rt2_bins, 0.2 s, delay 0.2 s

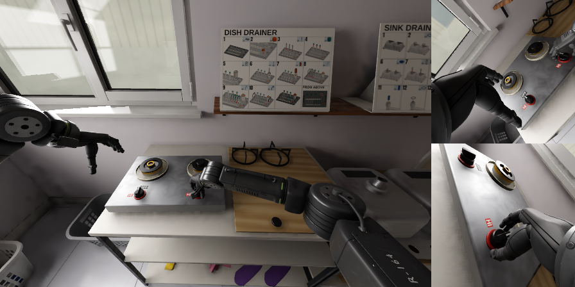R 500 185 862, 1 1 -100, 62 78 2, 49, tips 12 9 105, 20 70 105, 6 70 105, -8 34 51, -18 33 47. L 387 417 1086, 0 0 -100, -100 0 0, 81, tips 13 10 103, 18 -89 104, 3 -90 105, -11 -90 102, -24 -88 86. Base. Camera 139 23 1371, 80 19 -56, 23 -97 0

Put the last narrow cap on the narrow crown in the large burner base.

0 128 127 141 128 128 128 100 128 128 128 128 128 128 128 128 128 128 128 129 127 128 129 128 128 128 128 128 128 0 128 128 128 128 128 128 128 128 128 128 128 128 128 128 128 128 128 128
